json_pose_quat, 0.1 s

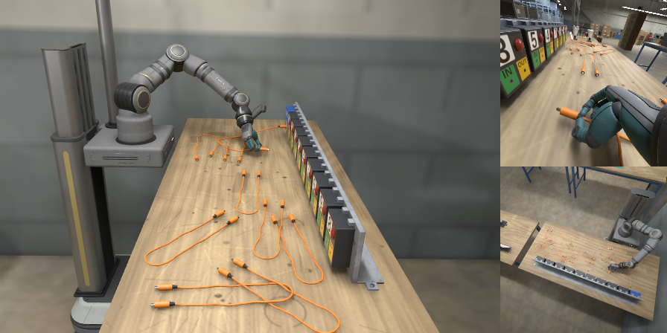R 528 -39 874, 54 -18 -82, -37 -93 -4, 0, tips 15 28 90, 17 43 91, 6 36 57. Base. Camera 447 -1447 1422, 3 92 -40, 100 -2 3
{"arm": {"position": [0.528, -0.039, 0.874], "rotation": [0.038, 0.936, -0.186, 0.297], "gripper": 0.000, "thumb": [0.015, 0.028, 0.090], "index": [0.017, 0.043, 0.091], "middle": [0.006, 0.036, 0.057]}, "base": [0.000, 0.000, 0.000]}

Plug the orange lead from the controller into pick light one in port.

{"arm": {"position": [0.541, -0.020, 0.911], "rotation": [-0.019, 0.943, -0.144, 0.299], "thumb": [0.015, 0.032, 0.089], "index": [0.017, 0.040, 0.090]}}
